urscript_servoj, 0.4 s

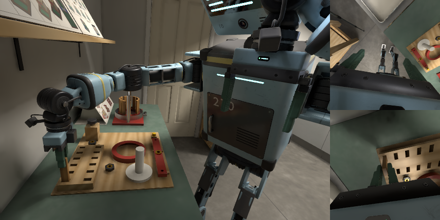R joints 100 24 -91 43 -92 83 52, 648 -294 114, 1 0 -100, -56 -83 0, 16. L joints 116 36 -67 108 108 -114 78, 402 159 384, 0 0 -100, 0 -100 0, 110. Torso joints 479. Base. Camera 760 266 494, -67 -66 -34, -72 69 8
servoj([1.7377, 0.4256, -1.5812, 0.7456, -1.6060, 1.4406, 0.9136]) # right
rq_move(218) # right
servoj([2.0287, 0.6222, -1.1748, 1.8855, 1.8786, -1.9900, 1.3571]) # left
rq_move(0) # left
set_torso([0.479])
set_base([0.000, 0.000, 0.0000])

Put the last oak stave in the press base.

servoj([1.7454, 0.4298, -1.5800, 0.7539, -1.6050, 1.4488, 0.9177]) # right
rq_move(255) # right
